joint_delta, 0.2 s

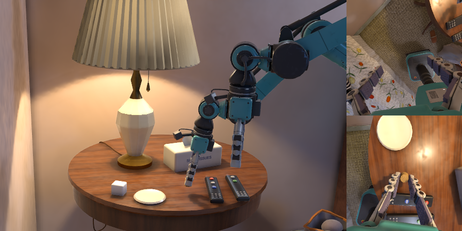R joints -4 58 138 1 78 -3, 700 -130 60, 20 3 -98, 12 -99 0, 24. L joints 1 21 121 0 90 -1, 536 191 270, 0 0 -100, 0 -100 0, 116. Torso joints 141. Camera 505 1244 660, 18 -95 -27, -98 -20 4

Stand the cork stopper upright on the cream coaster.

R499497492500498501494
